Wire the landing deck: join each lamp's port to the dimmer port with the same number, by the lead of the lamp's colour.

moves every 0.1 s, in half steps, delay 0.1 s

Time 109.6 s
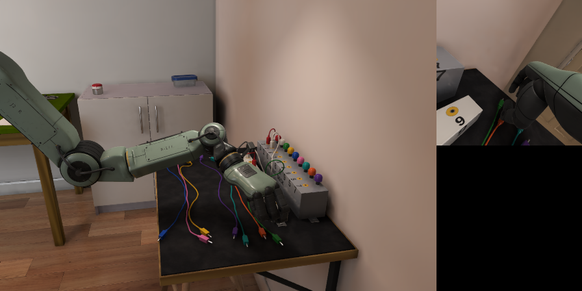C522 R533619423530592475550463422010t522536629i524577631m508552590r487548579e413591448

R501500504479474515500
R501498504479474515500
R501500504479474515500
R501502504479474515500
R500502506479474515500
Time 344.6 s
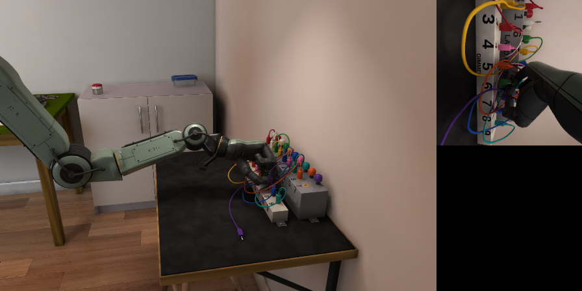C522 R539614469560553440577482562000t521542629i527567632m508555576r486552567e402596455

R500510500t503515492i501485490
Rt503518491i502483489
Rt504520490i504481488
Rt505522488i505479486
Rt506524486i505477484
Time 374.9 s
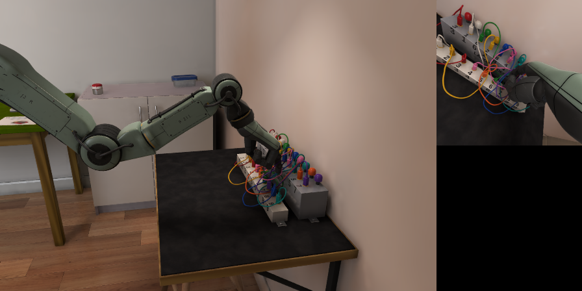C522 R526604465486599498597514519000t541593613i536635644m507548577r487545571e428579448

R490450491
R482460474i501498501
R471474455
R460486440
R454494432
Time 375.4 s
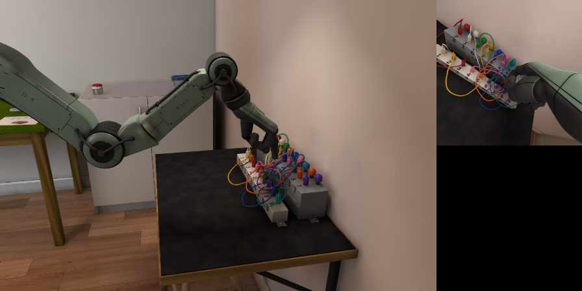C522 R522592460487599497597514519000t541593613i537632645m507548577r487545571e429578446

R452496431
R451496429
R453494429
R463496445
R484498475
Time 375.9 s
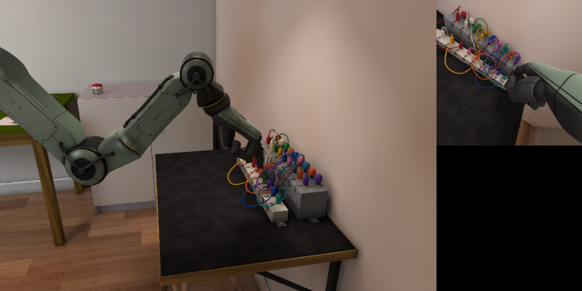C522 R509590440487599498597513519000t541593613i537631646m507548577r487545571e422584436

R497502495
hold
hold
R512502501501514498500
R527502501501528496500
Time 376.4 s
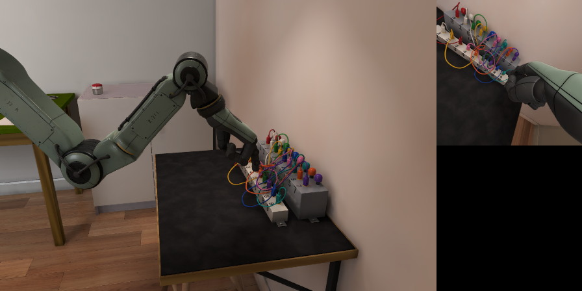C522 R507589437486599498597514519000t541593613i537631646m507548577r487545571e421585434

R534504503499534496500
R534504503499534496500
R532502503500534494500
R531502500500534494500
R531502502500534494500
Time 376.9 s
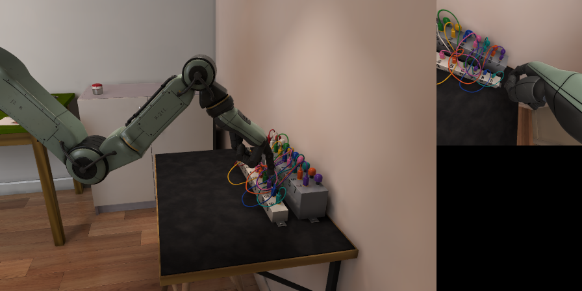C522 R516590438490600502598510485000t541593613i537631646m507548577r487545571e424583439

R532502503498534493500
R532504503498534493500
R532504504500532494500
R531502502500532494500
R532502503500534494500
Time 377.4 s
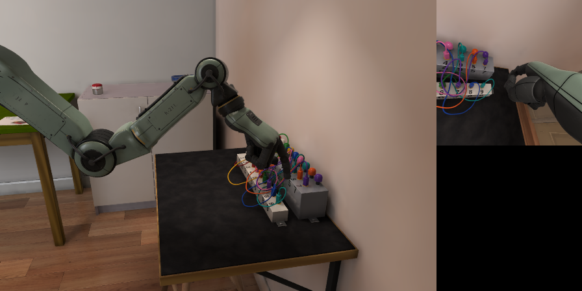C522 R524591438496600504590505457000t541593613i537631646m507548577r487545571e426580443

R532504503500534494500
R532504504500532494500
R530504504499532496500
R531502502499534496500
R532502503500534494500
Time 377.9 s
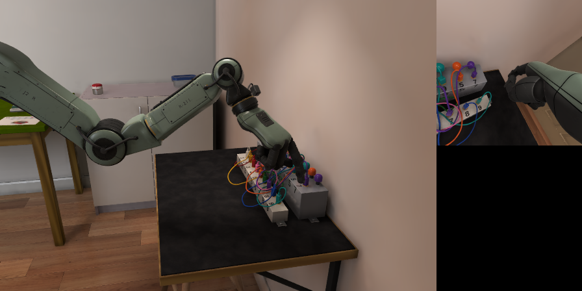C522 R534592439502600504572501430000t541593613i537631646m507548577r487545571e432575447

R532502503500534494500
R532502504500532494500
R530504504499530496500
R518502503499518498500
R506500500499506498500
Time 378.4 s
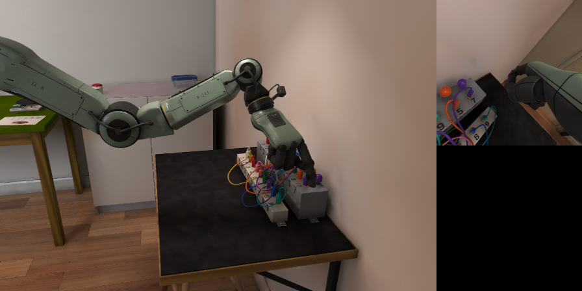C522 R543593440508600503546499411000t541593613i537631646m507548577r487545571e440564452

hold
hold
R488502507501484502500
R477504515501468504500
R475504516498464506500
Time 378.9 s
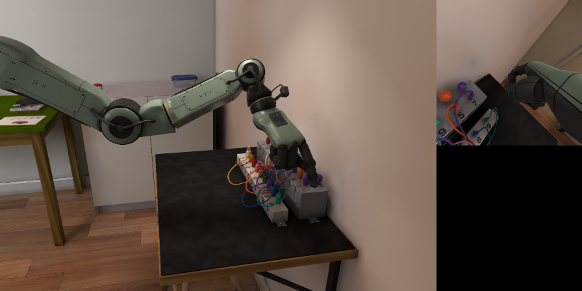C522 R542594441507600503551499414000t541593613i537631646m507548577r487545571e437567452

R475504516500464506500
R477506517500464506500
R477506515500464506500
R477504517501464504500
R475504516501464504500
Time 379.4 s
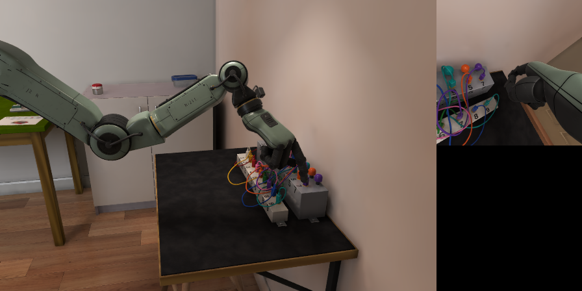C522 R536595445501600503575501434000t541593613i537631646m507548577r487545571e432574450

R475504516500464506500
R477504517500464506500
R477504517500464506500
R475506516500464506500
R477504517502464507500
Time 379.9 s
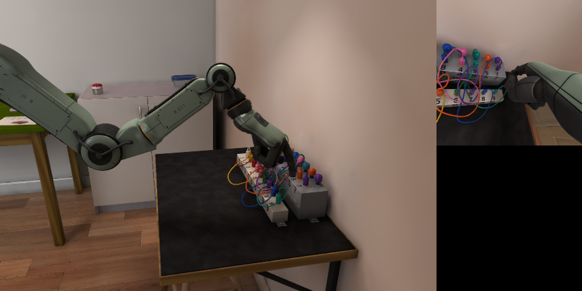C522 R529596450495600502593505465000t541593613i537631646m507548577r487545571e427579447

R477504517502466507500
R477506517500466506500
R477506517500464506500
R477506515501468504500
R480508513501472504500
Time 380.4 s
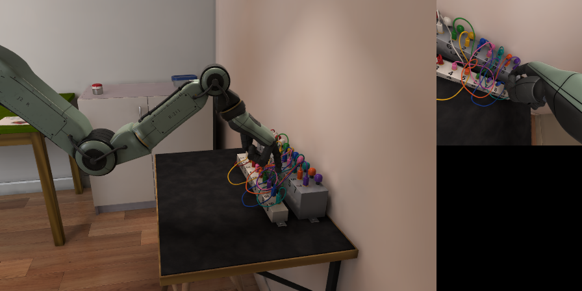C522 R521598455489599499599511502000t541593613i537631646m507548577r487545571e424582445

R485510510501478504500
R490512508501484504500
R492516506501490502500
R497518503500494500500
R499518502
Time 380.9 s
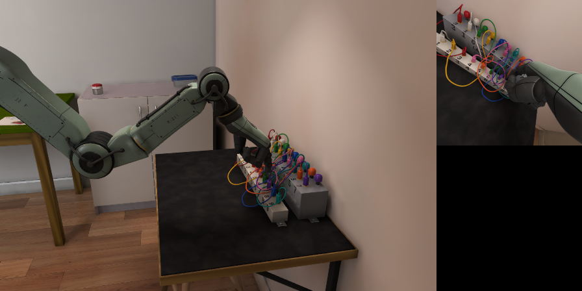C522 R518601457486599498597514518000t541593613i537631646m507548577r487545571e423583444

R500518500
R500518500
R500520500
R499520502
R499520502
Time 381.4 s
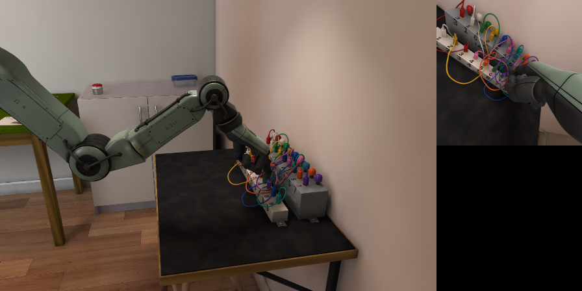C522 R518607457486599497597514519000t541593613i537631646m507548577r487545571e421585444

R500518500
R500518500
R500518500
R500520500
R500520500
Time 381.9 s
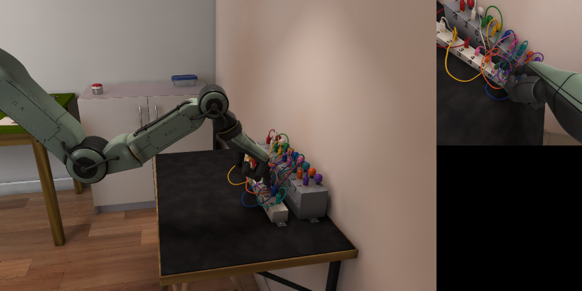C522 R518611457486599497597514519000t541593613i537631646m507548577r487545571e419586444

R502518501
R502518501
R504516501
R510510503
R516508502i500502499
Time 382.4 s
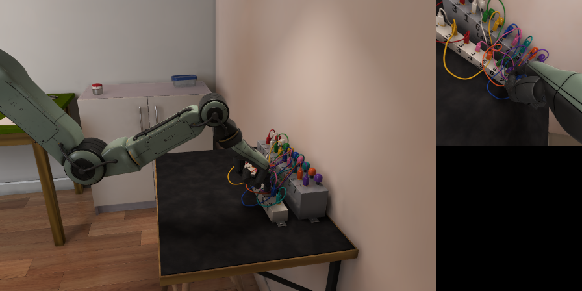C522 R518616457487599498597514519000t541593613i537630646m507548577r487545571e418587444

R520510503
R522510504i500505498
R523512508
R524512513i500508497
R519508515
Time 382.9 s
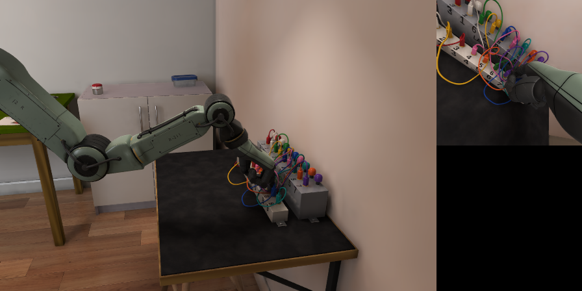C522 R523616459488599498597512519000t541593613i536623648m507548577r487545571e422584444

R514500518i501511496
R508478510i502510496
R501454502i502507497
R499442498i501499501
R499442498i500496502
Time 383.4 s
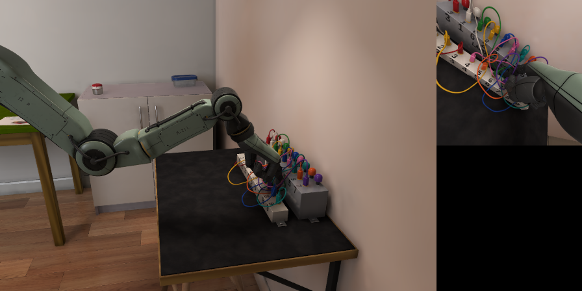C522 R526612461487599498597514519000t541593613i537637643m507548577r487545571e425582446

R499442498i499495502
R499444498
R495446495
R488454491
R468468481
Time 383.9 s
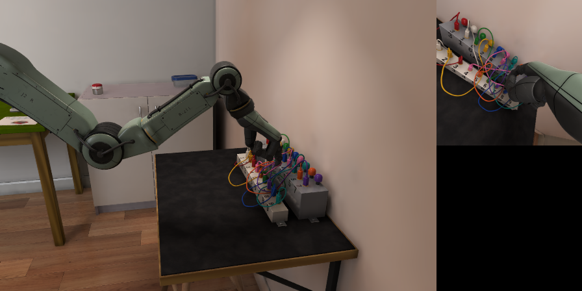C522 R525596460487599497597514519000t541593613i537632645m507548577r487545571e430577446

R448482471
R435494466
R437496466
R461498477
R488502493
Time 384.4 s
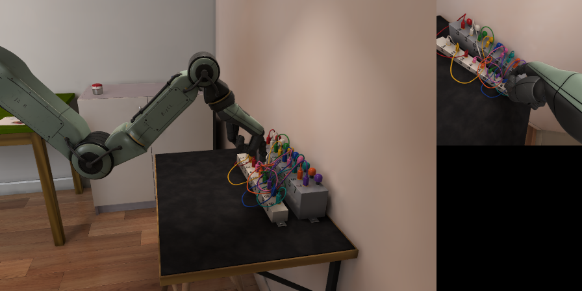C522 R511591453488599498597513519000t541593613i537632645m507548577r487545571e423583442

hold
hold
R520520520
R538540537
R542548542
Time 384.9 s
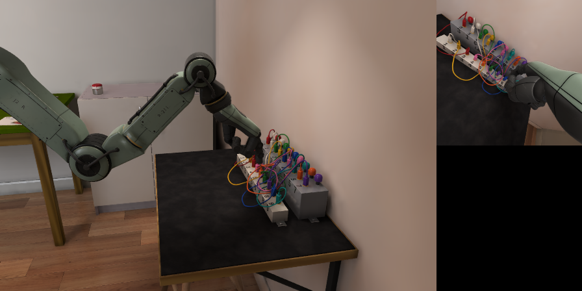C522 R512592453486599498597514519000t541593613i537632645m507548577r487545571e423584442

R537546539
R522542525
R508536510
R501532502
R500530500
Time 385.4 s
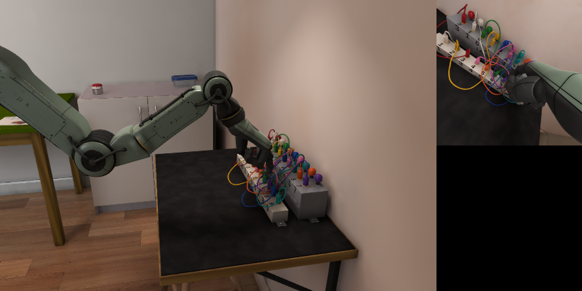C522 R519604461486599497597514519000t541593613i537632645m507548577r487545571e423583446

R500526500
R498526499
R496528499i501498501
R496530499
R496534499
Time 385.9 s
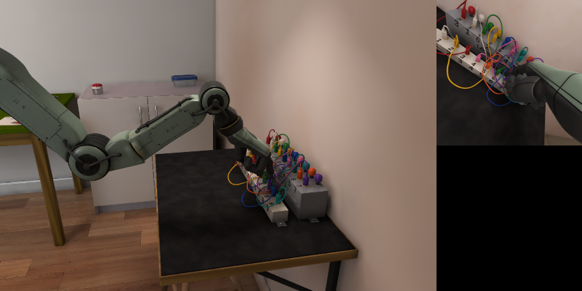C522 R520609461489599498598511519000t541593613i537635644m507548577r487545571e420586446

R496538501i500495502
R496536501i500494503
hold
Ri500493503
Ri500492503
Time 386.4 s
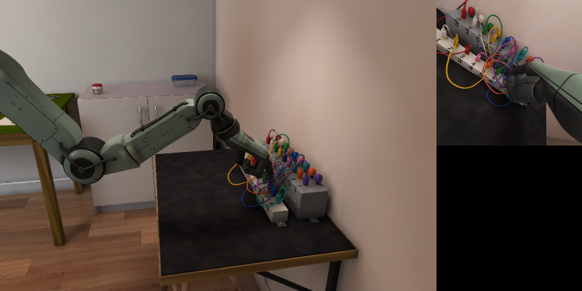C522 R519610461493600500598507519000t541593613i537635644m507548577r487545571e418588445

R498526501
R499508502i500491504
R503488503
R503470503i499491503
R499458498
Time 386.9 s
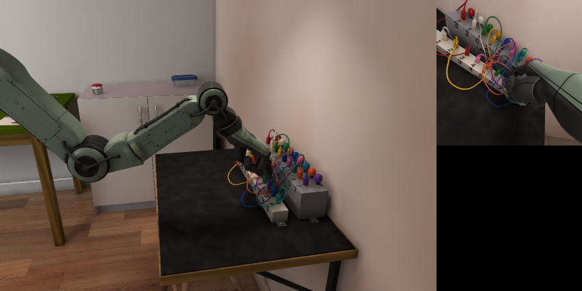C522 R520607462489599498598511519000t541593613i537627647m507548577r487545571e421585446

R492454483i500501499
R484460467i500506498
R477470446
R471480432
R467484423
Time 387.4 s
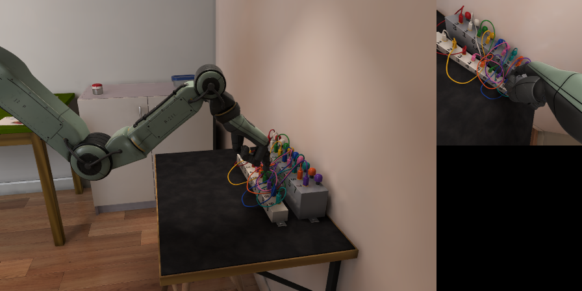C522 R515597450487599498597513519000t541593613i537631646m507548577r487545571e422584441

R465484422i500501499
R465484422
R469484430
R482490458
R495498488
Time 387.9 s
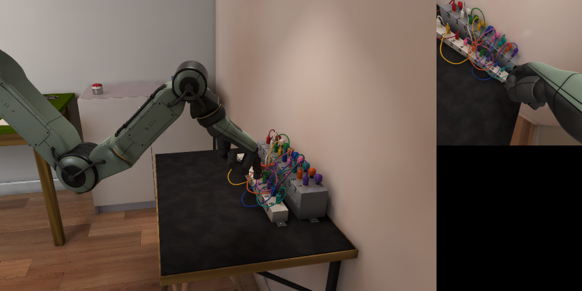C522 R507593432487599498597513519000t541593613i537632645m507548577r487545571e419586432

hold
hold
R500500500
Rt500492509i499499501m500499505r500499501
Rt496466529i496497503m500500526r500496516
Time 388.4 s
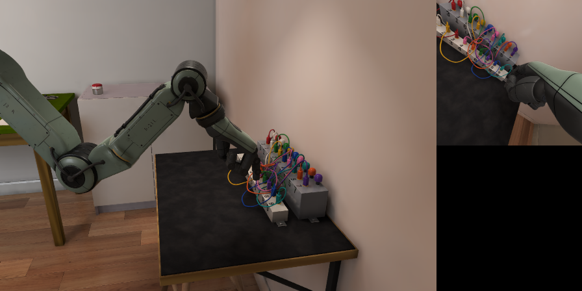C522 R506593432486599498597514519000t541593613i537632645m507548577r487545571e419586432

R500500500t489434537i492493505m499531562r499511553
Rt481410524i492493504m499569564r497556571
Rt484435509i495496502m499566541r498575554
Rt489457496m499541510r499563520
Rm500521500r499534500
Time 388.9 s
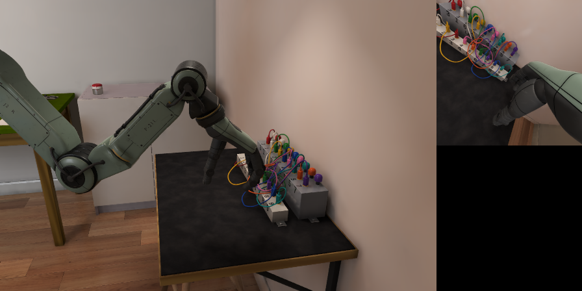C522 R506593432486599498597514519104t522496650i527625649m506614650r484611648e419586432

Rr500515498
hold
hold
hold
hold
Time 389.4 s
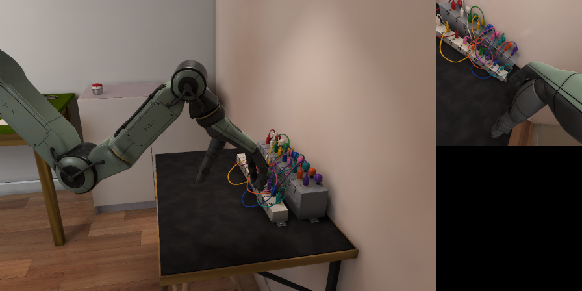C522 R506593432486599497597514519115t520487648i527625649m506626650r484626646e419586432

hold
hold
hold
hold
hold
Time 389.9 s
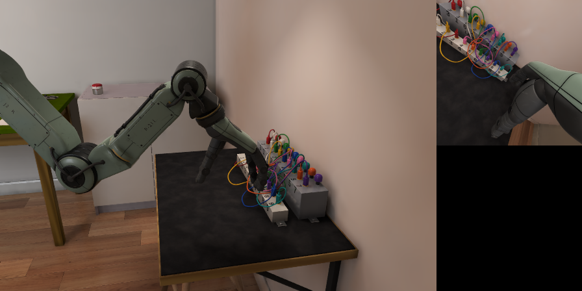C522 R506593432486599497597514519115t520487648i527625649m506626650r484626646e419586432

done
